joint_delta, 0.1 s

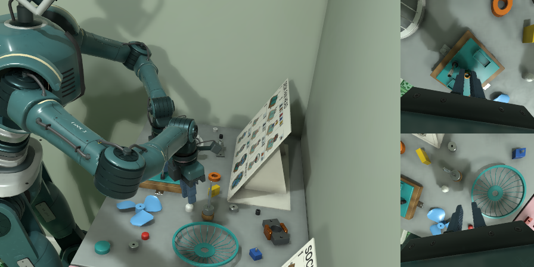R joints 75 48 -90 111 -110 75 -140, 445 -172 112, 15 7 -99, 42 -91 0, 21. L joints 68 29 -95 106 -119 82 -85, 403 81 49, 10 3 -99, 25 -97 0, 14. Torso joints 443. Base. Camera 273 -1269 882, 15 87 -46, 99 -13 8

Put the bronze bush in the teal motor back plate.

L496499497495495494499486 B500500500
